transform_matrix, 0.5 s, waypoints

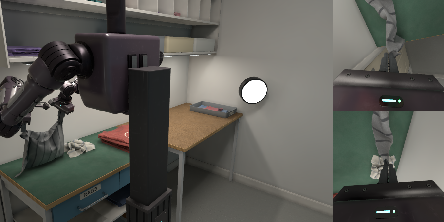R 586 -73 1072, 42 -1 -91, 88 23 41, 2. L 584 132 1071, 42 -2 -91, -81 45 -38, 2. Base. Camera -637 680 1517, 54 -80 -28, -82 -57 3
right matrix: -0.206 0.884 0.419 0.586 0.973 0.231 -0.009 -0.073 -0.104 0.406 -0.908 1.072; gripper: 0.002
left matrix: -0.414 -0.808 0.419 0.584 -0.893 0.449 -0.017 0.132 -0.174 -0.381 -0.908 1.071; gripper: 0.002
base: 0.000 0.000 0.000

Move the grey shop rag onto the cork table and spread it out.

right matrix: -0.125 0.737 0.664 0.561 0.983 0.182 -0.017 -0.083 -0.134 0.651 -0.748 1.124; gripper: 0.000
left matrix: -0.345 -0.664 0.663 0.565 -0.897 0.441 -0.026 0.136 -0.275 -0.604 -0.748 1.123
